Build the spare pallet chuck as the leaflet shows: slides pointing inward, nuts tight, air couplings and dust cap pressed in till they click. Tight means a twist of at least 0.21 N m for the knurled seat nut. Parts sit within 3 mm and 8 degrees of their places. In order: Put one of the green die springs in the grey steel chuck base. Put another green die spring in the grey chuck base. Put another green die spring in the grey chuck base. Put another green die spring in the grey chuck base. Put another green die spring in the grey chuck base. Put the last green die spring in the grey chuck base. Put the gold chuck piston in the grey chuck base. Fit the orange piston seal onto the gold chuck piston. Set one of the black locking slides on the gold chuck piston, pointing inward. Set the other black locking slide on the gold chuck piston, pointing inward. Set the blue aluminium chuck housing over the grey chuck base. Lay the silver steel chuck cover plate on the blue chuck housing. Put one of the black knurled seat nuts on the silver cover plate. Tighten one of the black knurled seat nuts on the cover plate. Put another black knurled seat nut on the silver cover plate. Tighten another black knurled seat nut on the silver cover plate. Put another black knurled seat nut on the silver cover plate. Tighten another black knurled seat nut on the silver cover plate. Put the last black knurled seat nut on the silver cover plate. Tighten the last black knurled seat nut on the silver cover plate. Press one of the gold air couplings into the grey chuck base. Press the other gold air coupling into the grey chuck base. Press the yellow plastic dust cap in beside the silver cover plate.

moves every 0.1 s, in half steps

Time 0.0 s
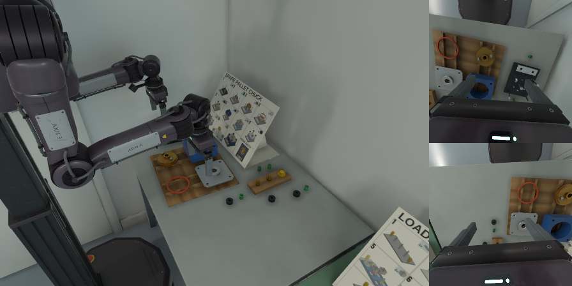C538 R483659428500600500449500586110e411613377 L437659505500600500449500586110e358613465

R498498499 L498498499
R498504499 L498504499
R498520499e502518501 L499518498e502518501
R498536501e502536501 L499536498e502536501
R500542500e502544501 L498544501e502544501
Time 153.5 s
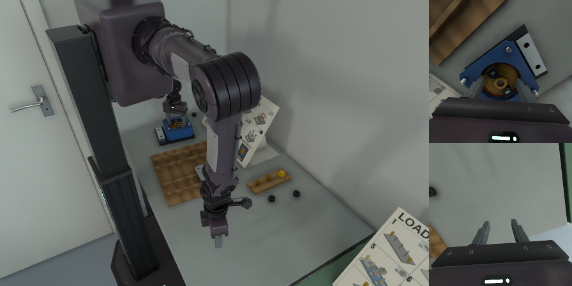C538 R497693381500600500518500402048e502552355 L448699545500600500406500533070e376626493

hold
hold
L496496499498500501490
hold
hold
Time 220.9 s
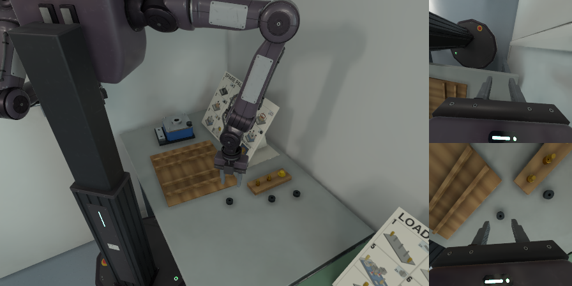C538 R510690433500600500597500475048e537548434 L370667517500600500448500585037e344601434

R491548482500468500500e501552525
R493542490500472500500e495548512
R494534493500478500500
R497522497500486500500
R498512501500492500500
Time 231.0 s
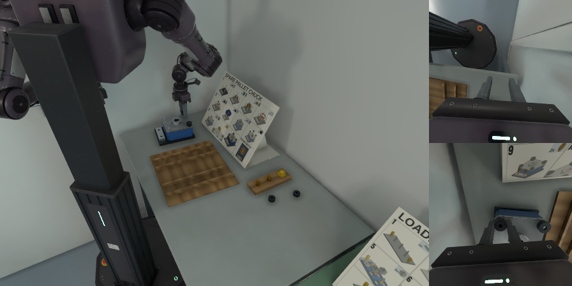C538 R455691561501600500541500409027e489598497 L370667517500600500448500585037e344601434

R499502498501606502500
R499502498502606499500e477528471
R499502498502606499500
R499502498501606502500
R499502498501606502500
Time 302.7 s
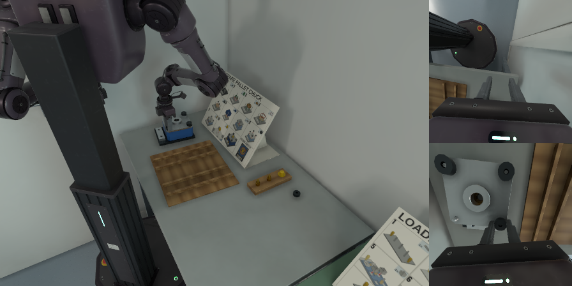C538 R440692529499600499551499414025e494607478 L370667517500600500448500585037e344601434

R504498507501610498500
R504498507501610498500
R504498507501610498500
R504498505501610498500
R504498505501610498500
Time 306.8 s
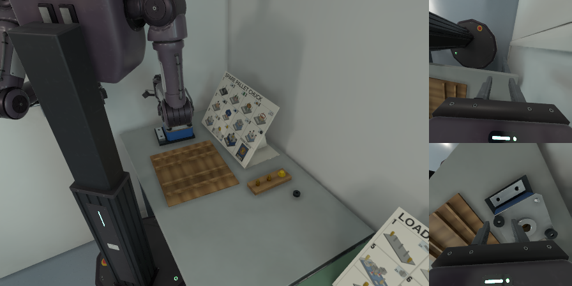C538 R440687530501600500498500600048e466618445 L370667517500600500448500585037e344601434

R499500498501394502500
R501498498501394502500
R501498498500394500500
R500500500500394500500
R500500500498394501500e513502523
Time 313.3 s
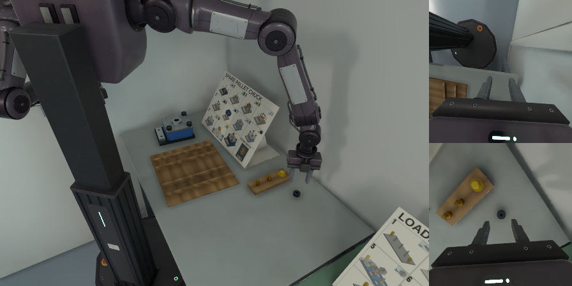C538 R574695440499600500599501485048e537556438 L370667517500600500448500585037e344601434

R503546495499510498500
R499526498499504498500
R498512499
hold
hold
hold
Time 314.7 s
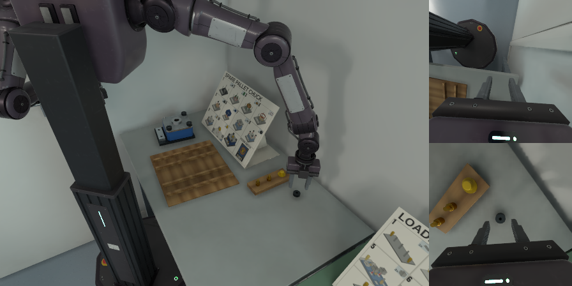C538 R574701440500600500598500482048e535564440 L370667517500600500448500585037e344601434

R498520499
R498532499
R498538499
R498532499
R498518499
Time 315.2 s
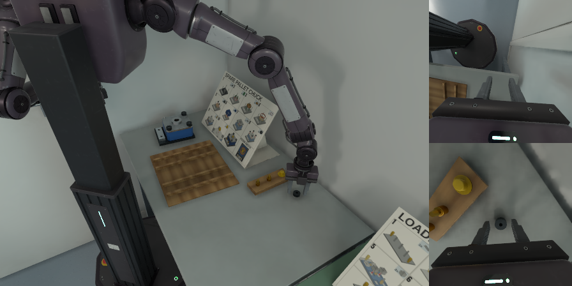C538 R574709440500600500598500482048e532574442 L370667517500600500448500585037e344601434

R498508499
hold
hold
R499496498502500499460
R499496498502500499460
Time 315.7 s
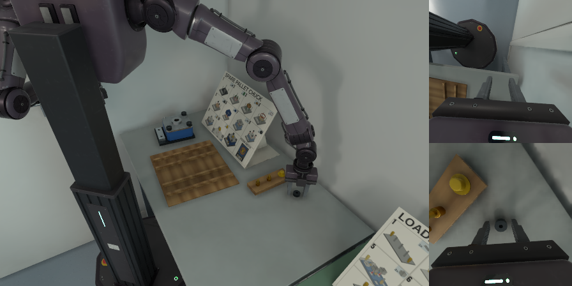C538 R574711440500600500598500482048e531576442 L370667517500600500448500585037e344601434

R500498500500500500460
R498498501
R496498499500500500460
R498498499500500500472
hold
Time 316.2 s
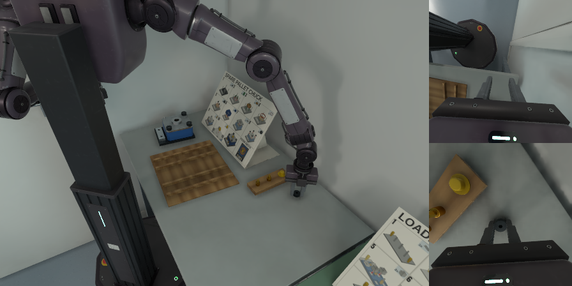C538 R574711440500600500598500482026e531576442 L370667517500600500448500585037e344601434

hold
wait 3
R498484499
R498466499
R500444500500502500500
R496428501500506500500
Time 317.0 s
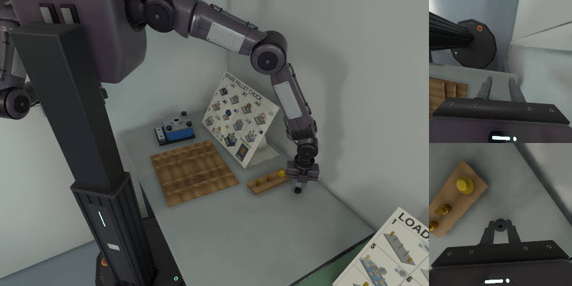C538 R574706440500600500598500482025e534568440 L370667517500600500448500585037e344601434

R487420504500512500500
R472424510500518500500
R446440521501522502500
R424458534501524502500
R409476540500526500500
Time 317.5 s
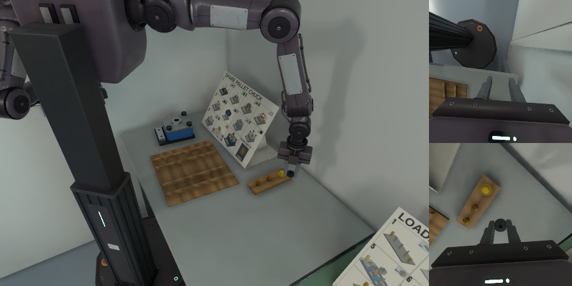C538 R566687443500600500594500467025e537545435 L370667517500600500448500585037e344601434

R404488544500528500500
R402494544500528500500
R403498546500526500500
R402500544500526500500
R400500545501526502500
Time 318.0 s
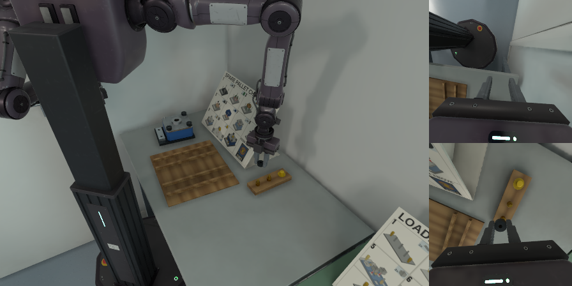C538 R537685457500600500581500441025e537543435 L370667517500600500448500585037e344601434

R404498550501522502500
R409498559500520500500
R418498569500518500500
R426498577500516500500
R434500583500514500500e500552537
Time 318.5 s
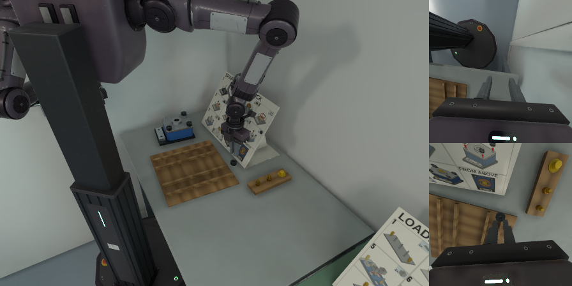C538 R515685472500600500569500428011e537552439 L370667517500600500448500585037e344601434

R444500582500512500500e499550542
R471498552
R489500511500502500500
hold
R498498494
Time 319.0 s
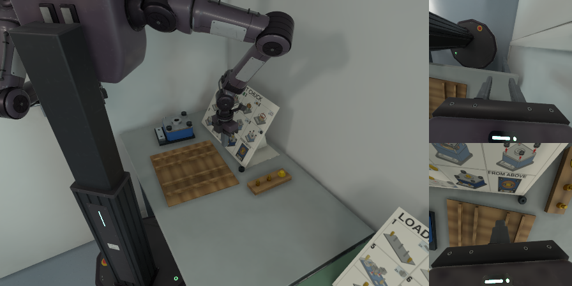C538 R505685486500600500564500423000e537559445 L370667517500600500448500585037e344601434

hold
hold
R507510494509500489540
R516520489519500478540
R520520484520498476540
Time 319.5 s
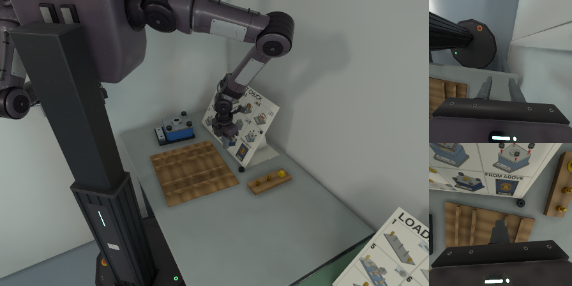C538 R507687485508599507564501423000e537559443 L370667517500600500448500585037e344601434

R522520481520498474540
R520520484522500473534
R519520486522500475500
R521520486522500473500
R520518484522500473500
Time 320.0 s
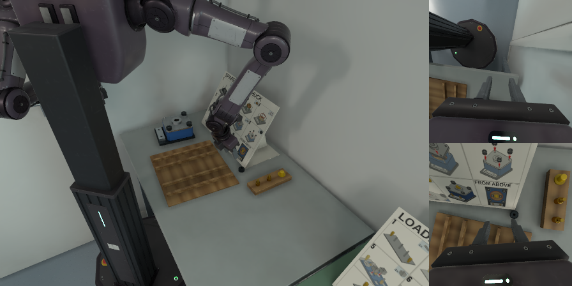C538 R513693481528593524564500424046e535566441 L370667517500600500448500585037e344601434

R520518484522500473500
R520518484522498473500
R520518484522498473500
R520516484522500473500
R518516484522500473500
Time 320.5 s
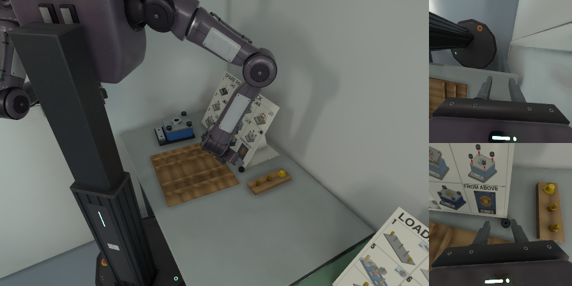C538 R520699476551575543565500424046e527583442 L370667517500600500448500585037e344601434

R515514485520498476500
R507508490512498484500
R501502498505500495500
hold
R498498501
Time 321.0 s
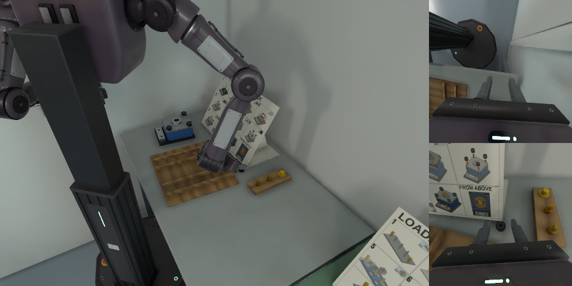C538 R522701474558564550565500424046e520592442 L370667517500600500448500585037e344601434

hold
hold
R501510502
R505520505
R506522507
R504522507
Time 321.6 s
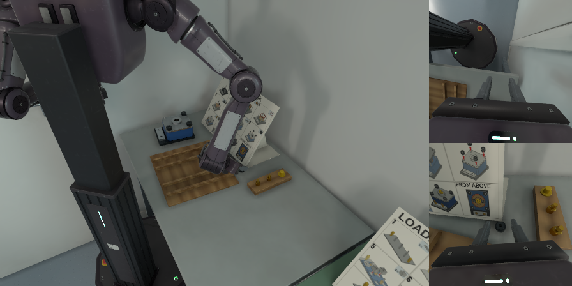C538 R523705476558564550565500424046e519594442 L370667517500600500448500585037e344601434

R504524507
R504522505
R503512503
R500502500
hold
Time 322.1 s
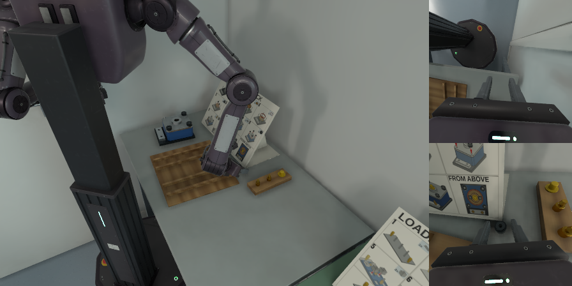C538 R524709477558564550565500424046e516596443 L370667517500600500448500585037e344601434

R498498499500500500460
R498498501500500500460
R498498501500500500460
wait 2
R498498499499500498464
hold
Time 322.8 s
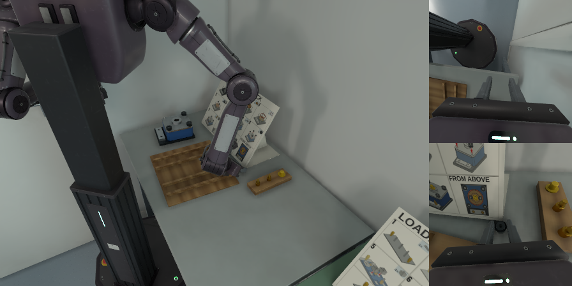C538 R524709477558564550565500424027e516596443 L370667517500600500448500585037e344601434

hold
hold
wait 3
R496488495498508515500
R493476490497514528500
R491474482497516532500
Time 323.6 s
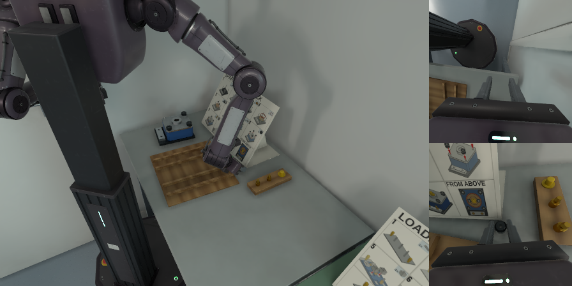C538 R524707476554571546561505421027e522590442 L370667517500600500448500585037e344601434

R489478474495518533500
R488482466495518533500
R487484460497516532500
R486486458497516532500
R486486458495516533500
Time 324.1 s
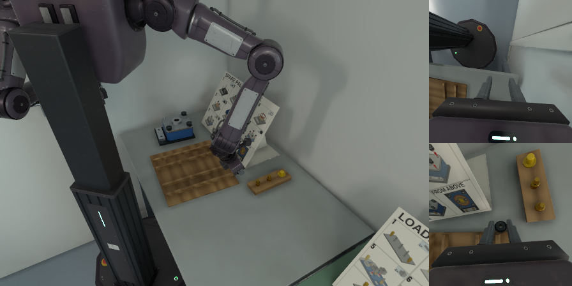C538 R520702465534588534541519411027e531573438 L370667517500600500448500585037e344601434

R484486459495516533500
R484486459495518533500
R484486459495518533500
R487486460494516531500
R485492461494516531500
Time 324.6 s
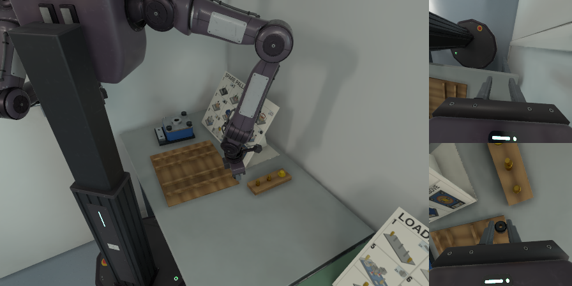C538 R517698454510596525519523404027e535560435 L370667517500600500448500585037e344601434

R484498459497516532500
R484504459497516532500
R484510459495516533500
R482512457495516533500
R482512459497518532500
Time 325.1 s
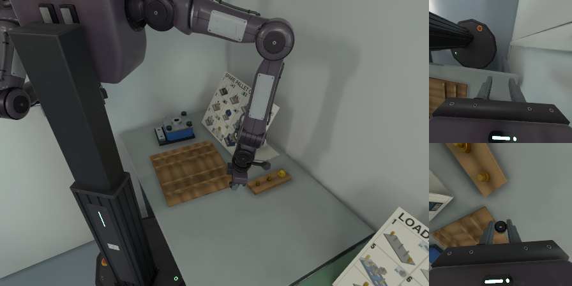C538 R513701442483596521496521402027e535559435 L370667517500600500448500585037e344601434

R482512459496518530500
R482512459494516531500
R482512459495516533500
R483512461495516533500
R486512465496516530500e484544500
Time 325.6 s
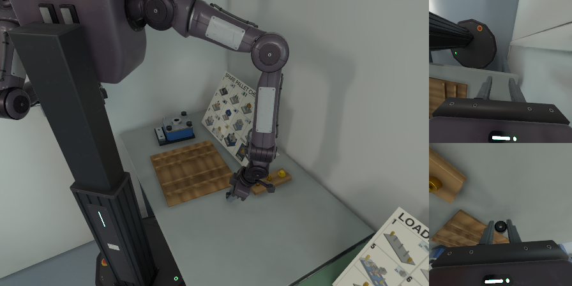C538 R509704432459589521477512403027e533567433 L370667517500600500448500585037e344601434

R487512470496516530500e479550493
R489514482497516532500e471556487
R492514488495516528500
R495514495497510518500
R497512497500504506519
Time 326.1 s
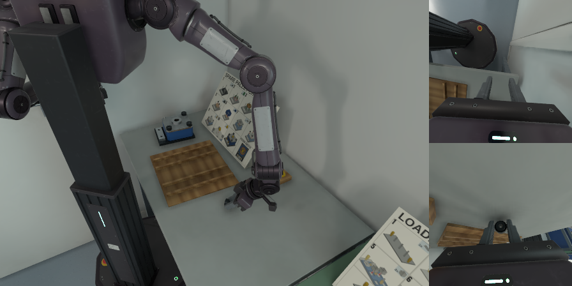C538 R507709427441577524462500407027e526580431 L370667517500600500448500585037e344601434

R498506501500500500500
hold
hold
hold
hold
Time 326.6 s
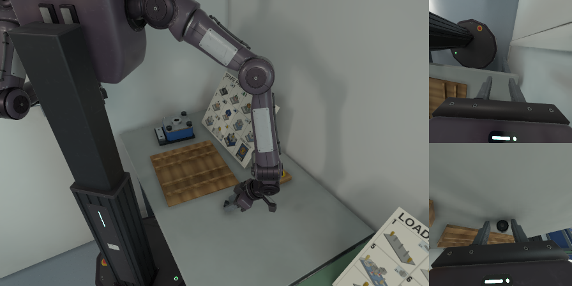C538 R507709427441577524462500408046e525581431 L370667517500600500448500585037e344601434

hold
hold
R499478498499500496500
R501458496498500492500
R501466496493500481500
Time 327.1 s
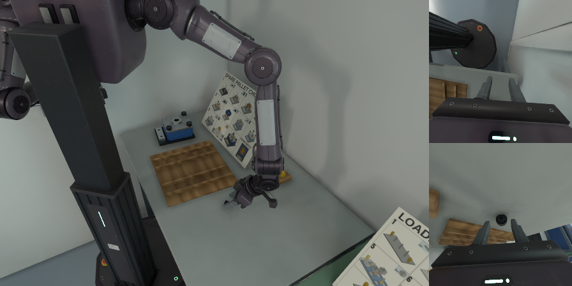C538 R507705427443579524462500407046e529575431 L370667517500600500448500585037e344601434

R495486497488500472500
R493496498487500468500
R494500500487500468500
R496500499485500469500
R496500501485500469500
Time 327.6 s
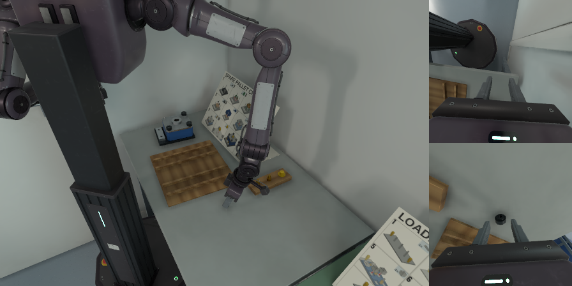C538 R506704427471595512462500408046e534564433 L370667517500600500448500585037e344601434

R496500501486500466500
R496500501486500466500
R496500501487500468500
R497500503487500468500
R496498501486500466500
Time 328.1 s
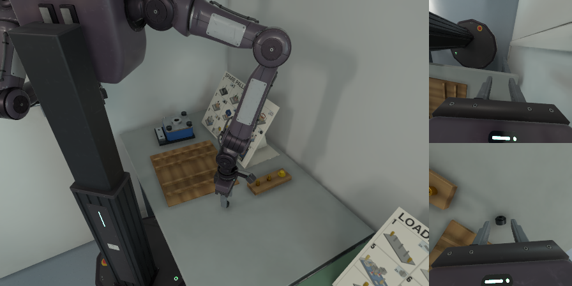C538 R506704427499600501462500407046e534564434 L370667517500600500448500585037e344601434

R496498501486500466500
R494498500485500469500
R496496501486500466500
R496496501486500466500e487540512
R494496500487502468500
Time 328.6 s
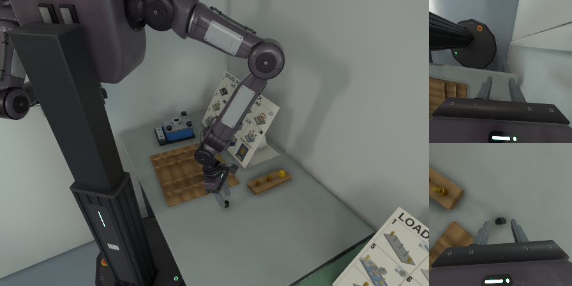C538 R505703427532594487462500407046e531572435 L370667517500600500448500585037e344601434

R497494503486500466500
R496494501484500467500
R494494502486500466500
R494492502486500466500
R492492502487500468500
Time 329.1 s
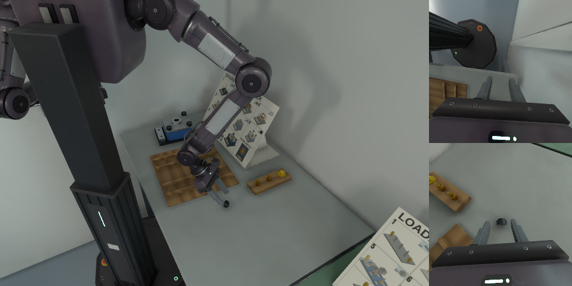C538 R504702428557579477462500407046e524585435 L370667517500600500448500585037e344601434

R494492500487500470500
R496494499491500482500
R498498499496500493500
hold
hold
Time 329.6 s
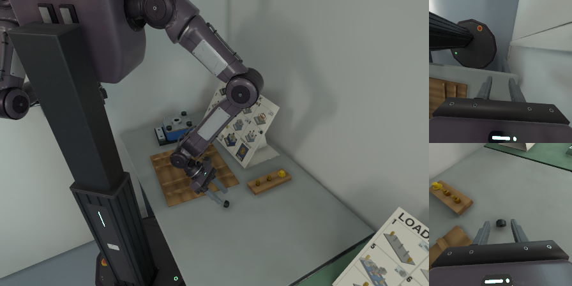C538 R503701428568568472462500407046e518591432 L370667517500600500448500585037e344601434

hold
hold
R502510499
R506520498
R507522496
R507524494
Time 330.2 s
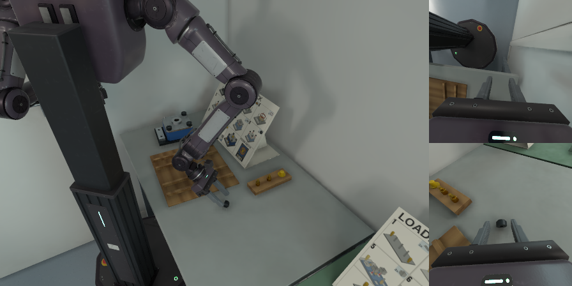C538 R504704428568568472462500407046e517593433 L370667517500600500448500585037e344601434

R507524496
R506520498
R501512498
hold
R500500500
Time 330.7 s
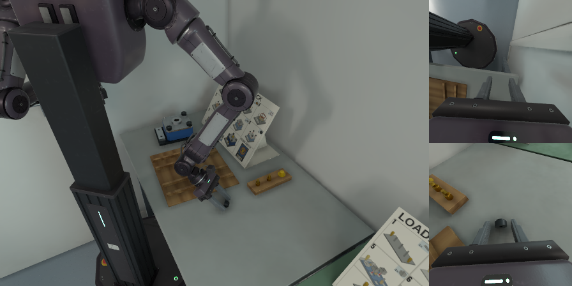C538 R506709427568568472462500407046e515595434 L370667517500600500448500585037e344601434

R500500500500500500460
R500498500500500500460
R498498499500500500460
hold
hold
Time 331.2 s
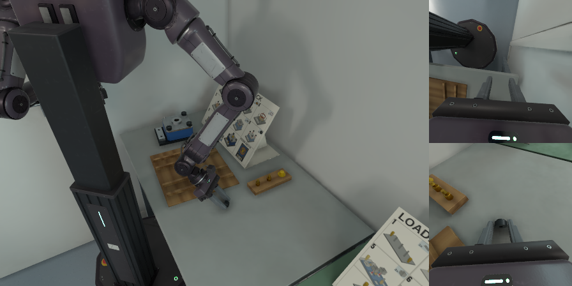C538 R506709427568568472462500407026e515595434 L370667517500600500448500585037e344601434

R498500501502500499468
hold
R498500501500500500500
hold
hold
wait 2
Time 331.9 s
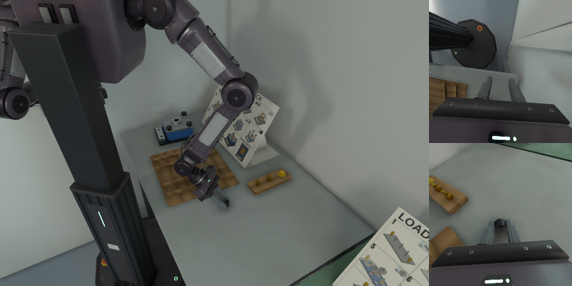C538 R506709427568568472462500407025e515595434 L370667517500600500448500585037e344601434

R496488501506500515500
R493476504513500530500
R494478502514500534500
R496486499514500534500
R498492499514500535500
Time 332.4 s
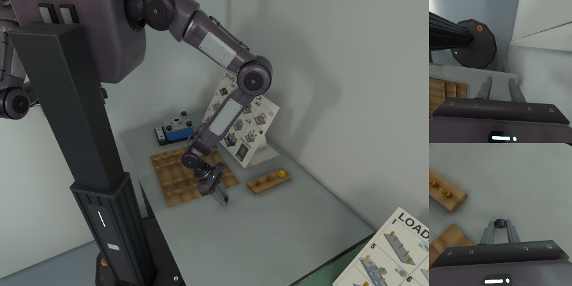C538 R505705427549585480462500407025e526583437 L370667517500600500448500585037e344601434

R499496498516500535500
R499498498516500533500
R499496498514500534500
R500496500514500534500
R500496500516500533500
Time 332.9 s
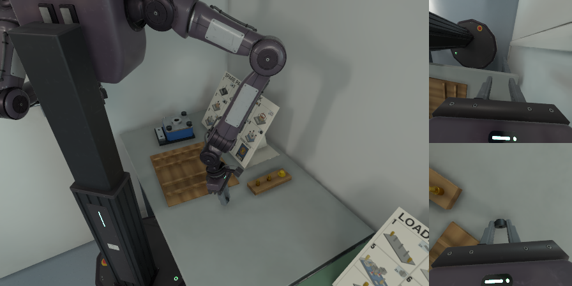C538 R505705427522597491462500408025e533569436 L370667517500600500448500585037e344601434

R499498498516500535500
R498500499514500535500
R496502499514500534500
R498502501516500533500
R498502501516500535500
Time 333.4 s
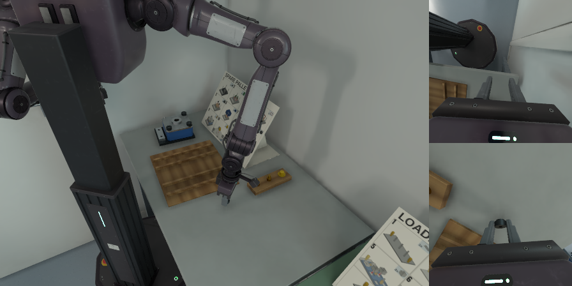C538 R505705427486599506462500408025e534564435 L370667517500600500448500585037e344601434

R496502501514500534500
R496502499514500534500
R496502501516500533500
R496502501516500535500
R498504501514500534500
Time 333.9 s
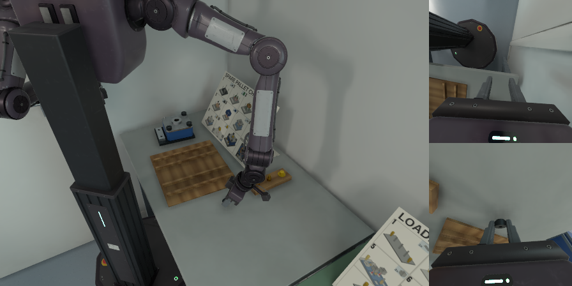C538 R505706428458589518462501408025e531570434 L370667517500600500448500585037e344601434

R498508501514500534500
R496510501513500532500
R496512499507500519500
R497512497504500505523
R498506499
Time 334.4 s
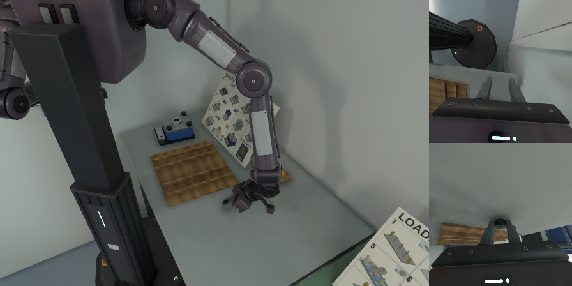C538 R505709427437573526462500408025e523584430 L370667517500600500448500585037e344601434

hold
hold
hold
hold
hold
hold
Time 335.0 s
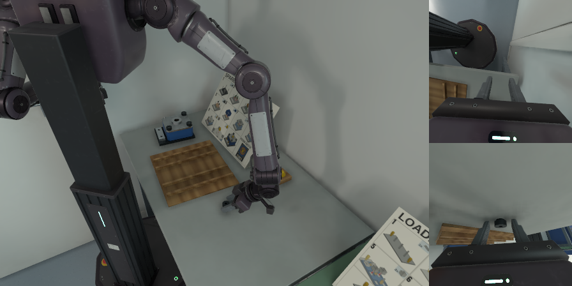C538 R504709427437573526462500408048e523584430 L370667517500600500448500585037e344601434

R502478499498500494500
R504460499494500487500
R504468501490500478500
R500484500488500472500
R498490499487500468500
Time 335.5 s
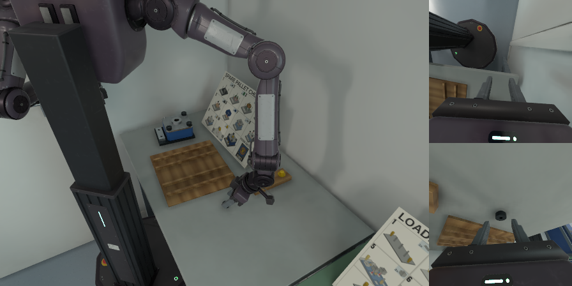C538 R505704427449584521462500408048e531570433 L370667517500600500448500585037e344601434

R498492499484500467500
R498494499484500467500
R498494499486500466500
R498494501486500466500
R500494500486500466500
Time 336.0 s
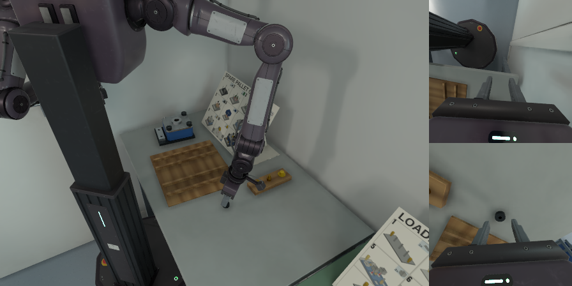C538 R505702427476596510462500408048e535561434 L370667517500600500448500585037e344601434

R500494500486500466500
R500492500485500469500
R500494500490500480500
hold
hold
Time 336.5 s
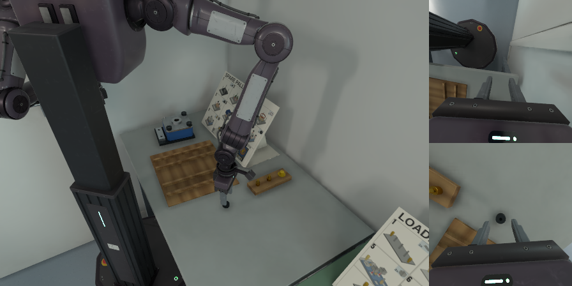C538 R506701427500600500462500408048e535561434 L370667517500600500448500585037e344601434

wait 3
R498500499
hold
hold
R498500501
hold
R498504501e500508508
R496514501
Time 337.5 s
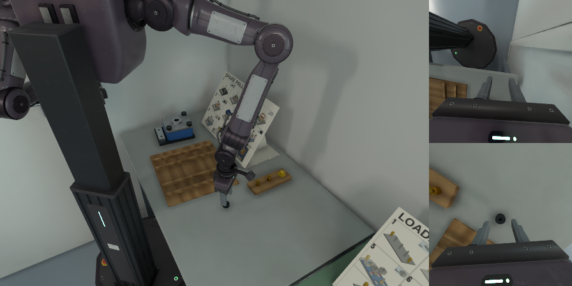C538 R505701427500600500462500408048e535562435 L370667517500600500448500585037e344601434

R497526503
R496536501
R496536501
R498526499
R498514499
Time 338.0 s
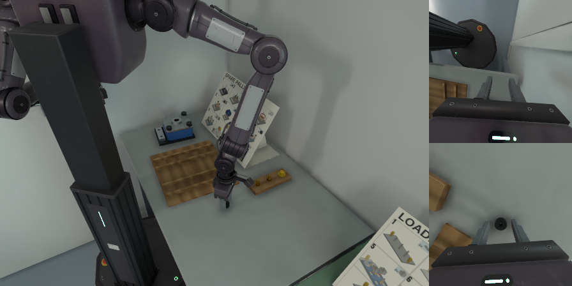C538 R505709427500600500462500408048e532570436 L370667517500600500448500585037e344601434

hold
hold
R498498499500500500460
R500498500500500500460
R500498500500500500460
R498500501
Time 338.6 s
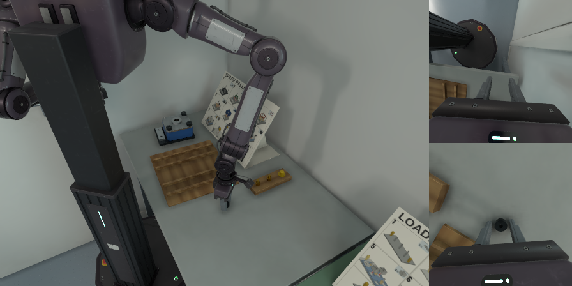C538 R505711427500600500462500408031e532570437 L370667517500600500448500585037e344601434

R498500499500500500462
hold
hold
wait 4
R498484501
R498466501
